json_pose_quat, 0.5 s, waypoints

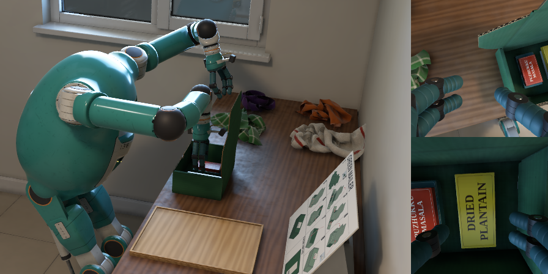R 420 -33 910, 9 -1 -100, 1 -100 1, 65, tips 0 -42 145, 12 40 146, -12 40 146. L 424 218 1071, 34 -9 -93, -29 -96 -1, 34, tips 0 25 144, 12 -26 146, -12 -26 145. Base. Camera 771 -1723 1787, -18 89 -41, 97 23 7
{"right": {"position": [0.420, -0.033, 0.910], "rotation": [0.006, 0.999, 0.006, 0.047], "gripper": 0.065, "thumb": [0.000, -0.042, 0.145], "index": [0.012, 0.040, 0.146], "middle": [-0.012, 0.040, 0.146]}, "left": {"position": [0.424, 0.218, 1.071], "rotation": [0.021, 0.973, -0.146, 0.180], "gripper": 0.034, "thumb": [0.000, 0.025, 0.144], "index": [0.012, -0.026, 0.146], "middle": [-0.012, -0.026, 0.145]}, "base": [0.000, 0.000, 0.000]}

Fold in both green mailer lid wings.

{"right": {"position": [0.407, -0.064, 0.997], "rotation": [-0.005, 0.990, 0.104, 0.096], "gripper": 0.068, "thumb": [0.000, -0.043, 0.145], "index": [0.012, 0.042, 0.146], "middle": [-0.012, 0.042, 0.146]}, "left": {"position": [0.444, 0.213, 1.085], "rotation": [0.035, 0.941, -0.258, 0.217], "gripper": 0.036, "thumb": [0.000, 0.028, 0.146], "index": [0.012, -0.026, 0.147], "middle": [-0.012, -0.026, 0.146]}}
